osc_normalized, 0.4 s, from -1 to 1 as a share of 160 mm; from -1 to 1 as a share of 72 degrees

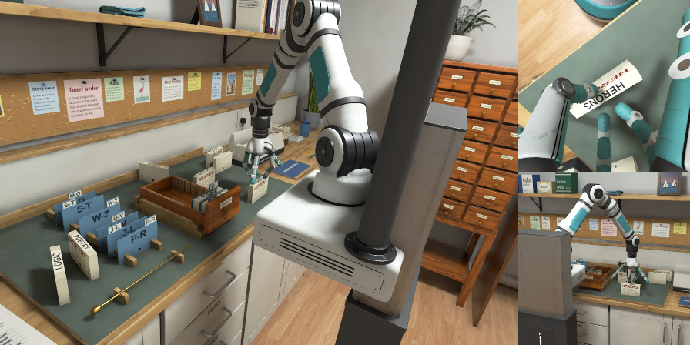R 441 -296 919, -9 0 -100, 100 5 -9, 34, tips 0 -25 146, 113 -36 129, 15 20 147, -14 20 147, -113 -37 129. Base. Camera -109 714 1410, 44 -81 -39, -85 -51 10

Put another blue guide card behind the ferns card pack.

[0.002, -0.002, -0.153, -0.007, -0.001, 0.000, 0.80, 0.000, 0.066, 0.000, 0.000, 0.000, 0.000, -0.041, -0.055, -0.001, 0.039, -0.053, 0.000, 0.000, 0.000, 0.000, 0.000, 0.000, 0.000]
